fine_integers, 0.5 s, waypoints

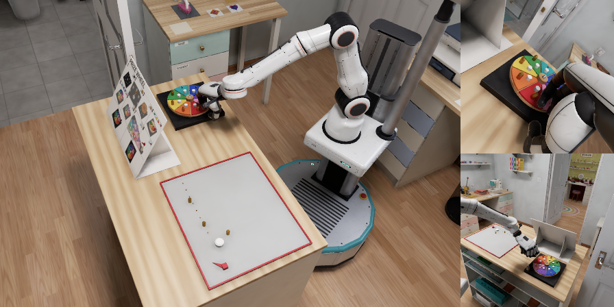R 430 -464 75, -2 -7 -100, -26 -96 8, 17, tips 24 39 154, 24 93 156, 9 61 105, -14 57 93, -31 55 83. Base. Camera 1360 394 1267, -52 -40 -75, -65 75 5
43041,-46386,7494,30394,-3989,-208,1657,2364,3950,15400,2420,9339,15630,895,6135,10453,-1409,5697,9286,-3071,5529,8323,0,0,0

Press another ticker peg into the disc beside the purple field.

57765,-33359,7329,30710,-1531,-57,1639,2375,3872,15403,2379,9325,15622,886,6153,10464,-1412,5705,9305,-2966,5562,8471,-7,-1,0
